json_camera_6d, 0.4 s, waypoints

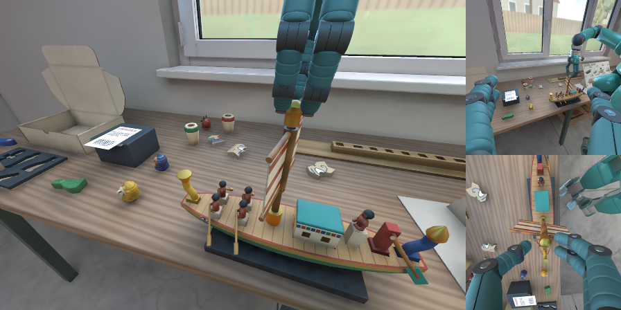R 63 -63 172, -3 85 53, -31 50 -81, 33, tips 0 -26 146, 12 24 147, -12 24 147. L -391 -90 -118, 63 -32 70, 77 35 -53, 126, tips 0 75 145, 12 -74 147, -12 -74 147. Base. Head -20 33. Camera 293, 0 -84 -55
{"right": {"position": [0.063, -0.063, 0.172], "rotation": [0.950, 0.188, -0.248, -0.310, 0.499, -0.809], "gripper": 0.033, "thumb": [0.000, -0.026, 0.146], "index": [0.012, 0.024, 0.147], "middle": [-0.012, 0.024, 0.147]}, "left": {"position": [-0.391, -0.090, -0.118], "rotation": [0.076, -0.879, -0.471, 0.771, 0.351, -0.531], "gripper": 0.126, "thumb": [0.000, 0.075, 0.145], "index": [0.012, -0.074, 0.147], "middle": [-0.012, -0.074, 0.147]}, "base": [0.000, 0.000, 0.000], "head": [-0.348, 0.577]}

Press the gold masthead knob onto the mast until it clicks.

{"right": {"position": [0.063, -0.072, 0.166], "rotation": [0.942, 0.202, -0.269, -0.335, 0.494, -0.802], "gripper": 0.031, "thumb": [0.000, -0.024, 0.146], "index": [0.012, 0.023, 0.146], "middle": [-0.012, 0.023, 0.147]}, "left": {"position": [-0.390, -0.090, -0.118], "rotation": [0.078, -0.880, -0.469, 0.771, 0.352, -0.531], "gripper": 0.126, "thumb": [0.000, 0.075, 0.145], "index": [0.012, -0.074, 0.147], "middle": [-0.012, -0.074, 0.147]}, "base": [0.000, 0.000, 0.000], "head": [-0.348, 0.576]}
